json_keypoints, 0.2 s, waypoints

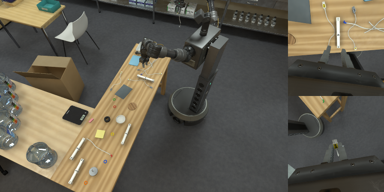R 532 -332 370, 2 17 -99, 99 -15 0, 16. L 382 446 237, 0 0 -100, 0 -100 0, 34. Base. Camera -485 1415 1563, 39 -42 -82, -76 -64 -4
{"right": {"points": [528.9, -351.9, 488.7, 513.8, -329.0, 370.5, 549.4, -334.4, 370.4]}, "left": {"points": [382.7, 445.5, 356.8, 382.3, 418.7, 236.7, 382.3, 472.7, 236.8]}, "base": [0.0, 0.0, 0.000]}

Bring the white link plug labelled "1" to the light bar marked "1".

{"right": {"points": [528.0, -349.3, 489.7, 521.3, -328.2, 371.3, 541.6, -331.3, 371.3]}, "left": {"points": [380.7, 446.5, 357.0, 380.7, 419.5, 237.0, 380.7, 473.5, 237.0]}, "base": [0.8, 0.0, -0.004]}
